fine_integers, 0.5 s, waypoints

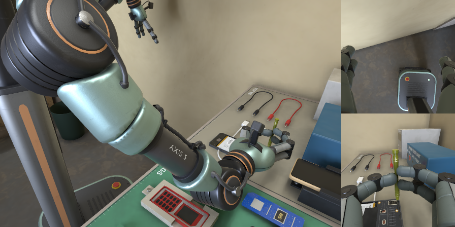R 371 -509 85, 98 20 -2, 20 -98 3, 0, tips 0 -10 130, 12 6 131, -12 6 131. L 440 241 161, 37 0 -93, 0 -100 0, 126, tips 0 75 145, 12 -74 147, -12 -74 147. Base. Camera -75 -741 398, 47 72 -51, 84 -55 0
37064,-50893,8462,-21492,-2432,-21122,0,0,-1016,13021,1152,615,13126,-1151,612,13117,43987,24093,16087,-30808,8,-5934,12610,0,7515,14544,1152,-7408,14653,-1152,-7408,14653,0,0,0

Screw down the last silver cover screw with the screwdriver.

37105,-50831,8521,-21427,-2489,-21078,0,0,685,12014,1151,-1100,11804,-1151,-1191,11515,43971,24155,16067,-30814,5,-5934,12610,0,7515,14544,1151,-7410,14652,-1152,-7410,14652,-7,7,2
